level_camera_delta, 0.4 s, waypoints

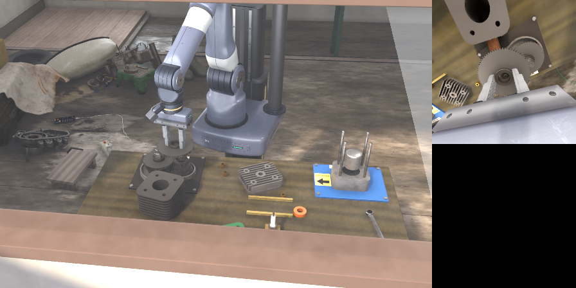R -144 818 1212, 0 100 -1, -93 0 37, 38. Base. Camera 961, -1 56 83, 100 2 0

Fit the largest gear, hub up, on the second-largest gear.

R440512532501500501462
